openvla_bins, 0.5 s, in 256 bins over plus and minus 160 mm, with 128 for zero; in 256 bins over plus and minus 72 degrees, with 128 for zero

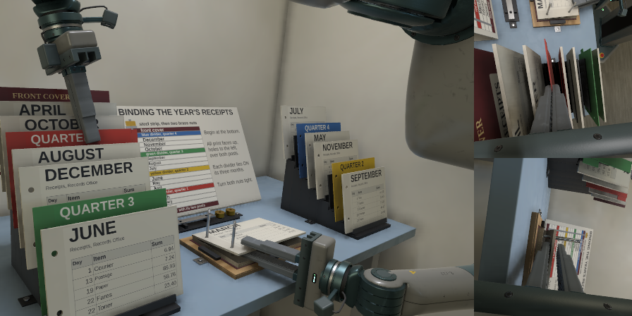R 23 178 807, -83 -19 52, 9 -97 -21, 14. L -255 -39 705, 20 97 15, 68 -2 -74, 1. Base. Camera 383, 10 -97 -21

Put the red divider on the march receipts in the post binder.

151 132 121 128 128 128 27 130 67 133 128 128 128 0 128 128 128
